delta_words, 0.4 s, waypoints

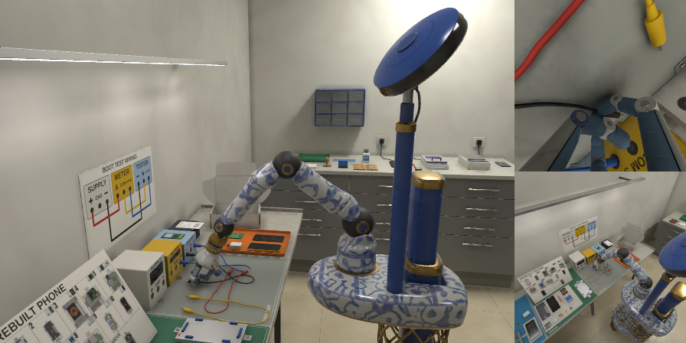R -244 770 1379, -45 89 -1, -89 -45 -1, 13, tips 0 28 101, 8 -1 129, -8 0 129. Base. Camera 771, 0 24 97, 100 2 0

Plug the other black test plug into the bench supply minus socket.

R left 1 up 13 near 1 open 1t500500501i483500488m515498489 B500500500
